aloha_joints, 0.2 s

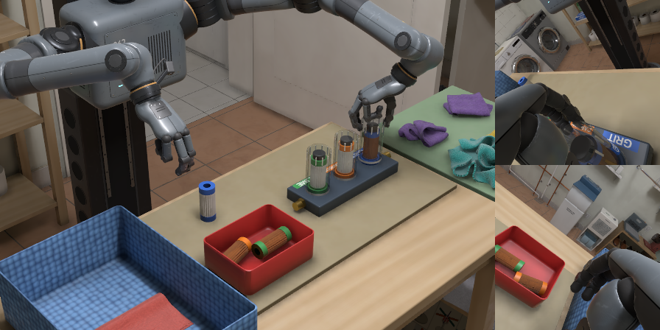R joints 68 87 -47 112 -101 75 -135, 536 -207 1078, 0 0 -100, 100 0 0, 48, tips 17 14 123, 26 79 125, 6 79 125, -13 40 67. L joints 95 59 -103 51 147 -102 -119, 590 350 983, 0 1 -100, 59 81 1, 50, tips 17 -13 123, 26 -79 125, 6 -80 124, -13 -40 62. Torso joints 612. Base. Camera 1737 -1019 1990, -64 54 -54, 65 76 -1
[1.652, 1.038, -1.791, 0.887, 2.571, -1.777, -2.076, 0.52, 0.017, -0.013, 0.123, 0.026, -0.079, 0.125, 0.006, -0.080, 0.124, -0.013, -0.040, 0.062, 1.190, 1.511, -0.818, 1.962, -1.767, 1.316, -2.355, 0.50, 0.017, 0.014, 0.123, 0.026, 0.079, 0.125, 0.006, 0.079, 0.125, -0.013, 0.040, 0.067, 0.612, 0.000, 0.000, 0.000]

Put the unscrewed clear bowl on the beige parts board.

[1.591, 1.259, -1.649, 1.143, 2.550, -1.492, -1.632, 0.37, 0.019, -0.035, 0.120, 0.025, -0.067, 0.123, 0.006, -0.069, 0.122, -0.013, -0.040, 0.059, 1.192, 1.509, -0.818, 1.959, -1.768, 1.318, -2.356, 0.50, 0.017, 0.014, 0.123, 0.027, 0.079, 0.125, 0.006, 0.079, 0.125, -0.013, 0.040, 0.066, 0.611, 0.000, 0.000, 0.000]
